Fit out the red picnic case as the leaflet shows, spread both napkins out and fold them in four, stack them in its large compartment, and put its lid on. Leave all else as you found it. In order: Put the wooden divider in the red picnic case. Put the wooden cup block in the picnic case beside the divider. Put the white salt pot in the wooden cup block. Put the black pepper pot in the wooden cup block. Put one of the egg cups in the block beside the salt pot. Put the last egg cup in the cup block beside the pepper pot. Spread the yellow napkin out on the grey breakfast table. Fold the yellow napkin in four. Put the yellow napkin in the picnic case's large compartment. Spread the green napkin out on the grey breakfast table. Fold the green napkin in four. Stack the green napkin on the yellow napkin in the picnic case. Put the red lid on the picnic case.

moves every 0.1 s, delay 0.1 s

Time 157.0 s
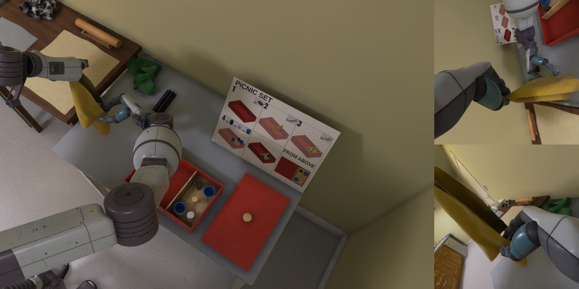C563 R395780415407534488487500599013t522539653i529572655m506572654e450704301 L388717419479570568402482488000t516447652i530440654m506435655e274697427

Rt499504500i500494500m500495500
Rt499504500i500494500m500495500
Rt500504500i500494499m500495500
Rt500504500i500494499m500495500
Rt500504500m500495500
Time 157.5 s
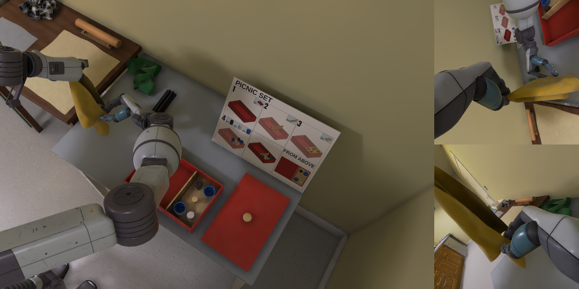C563 R395780415407534488487500599000t521544653i530563655m506564655e450704301 L388717419479570568402482488000t516447652i530440654m506435655e274697427

Rt500505500m500496500
Rt500506500
Rt500507499
Rt501509497i500492497m500496498
Rt502520493i499485494m501493496
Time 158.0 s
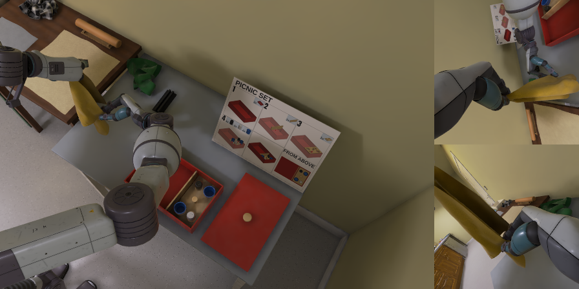C563 R395780415407534488487500599000t521546654i530563655m506561655e450704301 L388717419479570568402482488000t516447652i530440654m506435655e274697427

Rt504530487i499478490m501490494
Rt504531487i498478490m501490494
R500499497500503500500 L498500499499499499500
R500499492500507499500m501491495 L494500498498497499500
R500497486500513499500i498480491 L490500496496494499500
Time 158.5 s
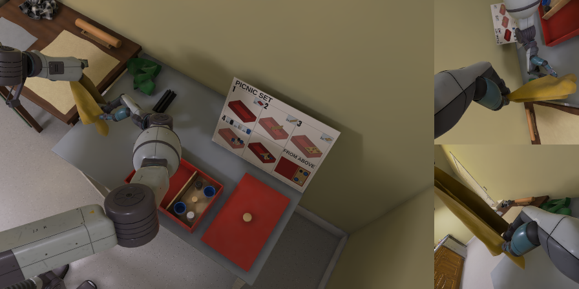C563 R395780414406534492491500600000t520549653i531560654m506559654e452704297 L387717419478571567402483486000t516447652i530440654m506435655e274698427

R499494482500517499500 L487499494495493498500
R499494478499520499500 L485500493493492498500
R499494478499520499500 L484500494493491498500
R499494479499521499500 L484500496493491498500
R498494480500520499500 L484503496493491498500
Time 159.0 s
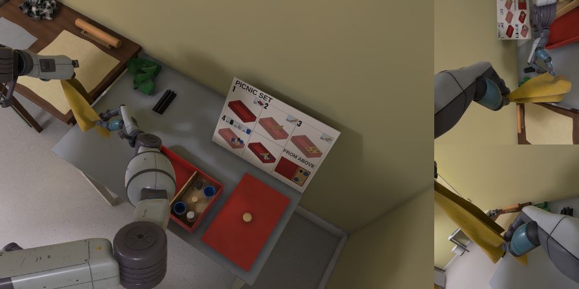C563 R395777406409537521524501597000t519548653i529560654m507558653e459704272 L379717415473579556404485475000t516447652i530440654m506435655e271701427

R499494481500518499500 L485503496494492498500
R499494484500515499500 L487502496495493499500e493501501
R499494486500514499500 L489501497496495499500e493494502
R498495487500513499500 L490502498496495499500e491490503
R499496488500512500500 L490503497496495499500e491490503
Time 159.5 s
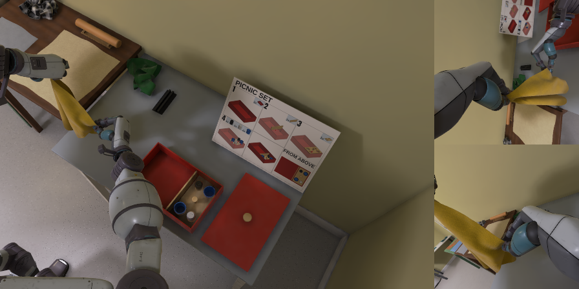C563 R395774399419539544549501587000t520548653i529560654m507558653e457716249 L373719413470584545407485466000t516447652i530440654m506435655e267701428

R500495489500511500500 L490502498496495499500e491489503
R499495488500512500500e484530469 L490502497495495499500e490489503
R499494486500514499500e482529468 L489503497495494499500e488488503
R498492484500516499500e482526470 L487503497495493498500e485486503
R497491482500517499500e482524472 L484505496494492498500e483486503
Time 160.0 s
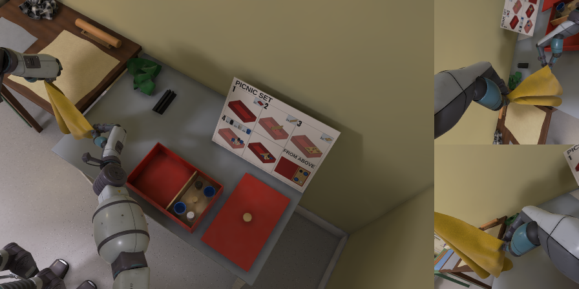C563 R396771393432541561567501574000t520548653i529560654m507557652e449730233 L367720411468588536410484458000t516447652i530440654m506435655e261695429

R497491481500519499500e482524475 L482506496493492498500e482491502
R497488482498517498500e487515481 L482506496493492498500e483499501
R497487482496512497500e497500489 L483508496492491498500e484507499
R498485484492504495500 L483509495492491498500e482504500
R499485485487497493500 L483510495492491498500e479495500
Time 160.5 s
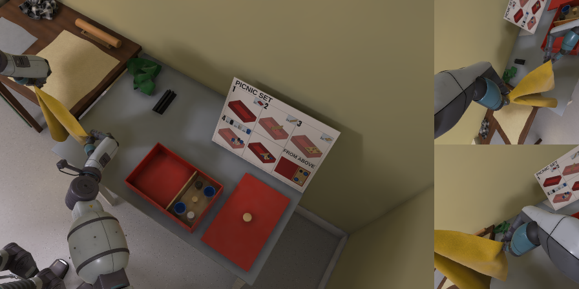C563 R395766383449548572582501557000t520547653i529560654m507557652e446732224 L359724408468592520417482448000t516447652i530440654m506435656e252694430

R499483485484492492500 L482509495493490498500e478493500
R498483484483490492500 L482510494492490497500e479500499
R497484484483490493500 L482512493492490497500
R497483485483490493500 L483511493492491498500
R497481487483489492500 L485509493492491498500
